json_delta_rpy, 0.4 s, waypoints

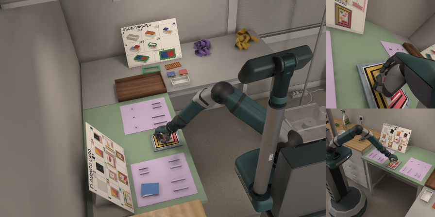R 510 471 12, -5 10 -99, 81 59 2, 5, tips 18 32 106, 18 62 108, 7 43 74. Base. Camera -705 620 1360, 74 -11 -67, -22 -97 -9

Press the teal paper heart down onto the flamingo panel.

{"arm": {"position": {"x": -3.9, "y": -2.5, "z": 2.0}, "rotation": {"roll": 0.0, "pitch": 0.0, "yaw": 0.1}, "grip": 0.07, "thumb": {"thumb_x": 0.0, "thumb_y": -1.5, "thumb_z": 1.1}, "index": {"index_x": 0.4, "index_y": -0.4, "index_z": 0.0}}, "base": {"forward": -0.2, "left": 0.0, "turn_left": 0.0}}
